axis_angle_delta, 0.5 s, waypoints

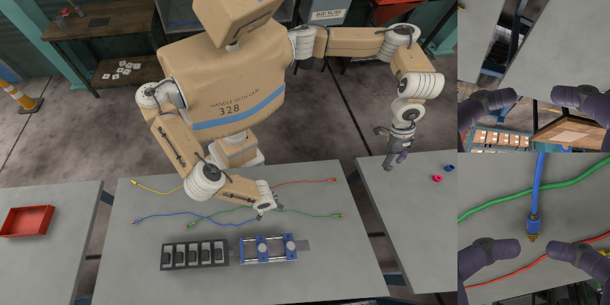R 361 -14 32, -18 33 -93, -88 -47 0, 21, tips 0 -20 129, 0 18 130. L 520 383 256, 44 5 -90, -11 99 0, 29, tips 0 23 130, 0 -22 131. Base. Camera 555 -267 963, -47 19 -86, 47 88 -6

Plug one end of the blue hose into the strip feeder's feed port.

right position: -0.1 0.3 -3.2; rotation: -0.73 -0.52 -0.44 0.6; gripper: 1.1; thumb: 0.0 0.5 0.1; index: 0.0 -0.5 0.1
left position: 0.0 -0.1 0.0; gripper: 2.9; thumb: 0.0 0.0 0.0; index: 0.0 0.0 0.0
base: 0.0 0.0 0.0
